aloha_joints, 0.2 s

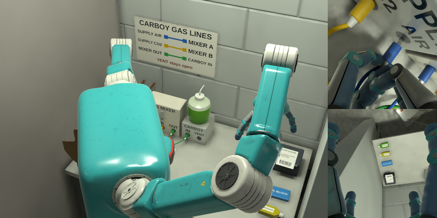R joints 127 63 -75 87 131 -115 -28, 361 -213 708, 0 0 -100, 0 100 0, 126, tips 0 -73 123, 72 0 123, 0 72 123, -72 0 123. L joints 15 88 -109 102 -26 -45 -4, 81 640 41, 28 42 -87, 48 72 50, 0, tips 0 -23 79, 7 0 119, 0 7 96, -7 0 119. Torso joints 630. Base. Camera -12 -948 1426, 12 77 -63, 99 -16 -2
[0.259, 1.529, -1.901, 1.786, -0.462, -0.780, -0.067, 0.00, 0.000, -0.023, 0.079, 0.007, 0.000, 0.119, 0.000, 0.007, 0.096, -0.007, 0.000, 0.119, 2.214, 1.094, -1.309, 1.511, 2.281, -2.014, -0.494, 1.00, 0.000, -0.073, 0.123, 0.072, 0.000, 0.123, 0.000, 0.072, 0.123, -0.072, 0.000, 0.123, 0.630, 0.000, 0.000, 0.000]

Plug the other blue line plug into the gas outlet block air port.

[0.273, 1.536, -1.891, 1.743, -0.458, -0.740, -0.064, 0.00, 0.000, -0.023, 0.085, -0.007, 0.000, 0.110, 0.000, 0.014, 0.084, 0.007, 0.000, 0.110, 2.214, 1.088, -1.310, 1.505, 2.279, -2.014, -0.495, 1.00, 0.000, -0.073, 0.123, 0.072, 0.000, 0.123, 0.000, 0.072, 0.123, -0.072, 0.000, 0.123, 0.631, 0.000, 0.000, 0.000]
